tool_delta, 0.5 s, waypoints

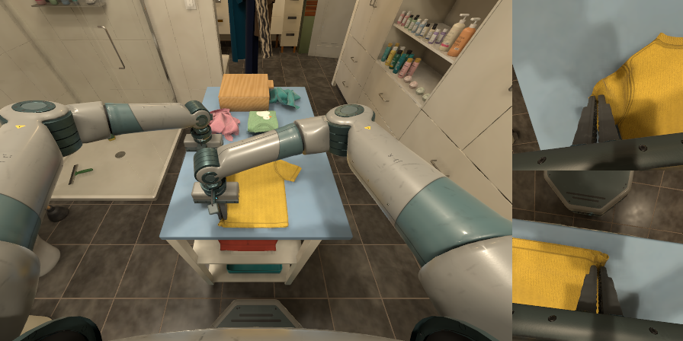R -114 620 316, 0 100 0, -100 0 0, 4. L -185 620 528, 0 100 0, 100 0 -1, 4. Base. Head 0 50. Camera 635, 0 77 64, 100 0 0

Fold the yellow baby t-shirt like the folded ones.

R500496483498500500502 L500516446501500500502 B500500500 E499500
